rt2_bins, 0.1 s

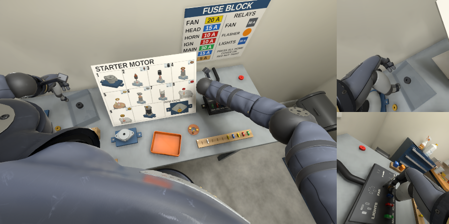R 579 -91 45, 11 -19 -98, 41 -88 22, 0, tips 14 44 121, 17 56 126, 7 45 62, -10 43 56, -22 42 51. L 276 574 161, 0 0 -100, -75 -66 0, 44, tips 15 -17 124, 23 -77 125, 6 -76 125, -10 -40 66, -21 -39 60. Base. Head 23 63. Camera 105 25 710, 42 18 -89, 39 -92 0

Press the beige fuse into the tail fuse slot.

0 128 128 128 128 128 128 255 128 128 128 128 128 128 128 128 128 128 128 128 128 128 128 128 128 128 128 128 128 137 128 128 128 128 128 128 128 128 128 128 128 128 128 128 128 128 128 128 128 128
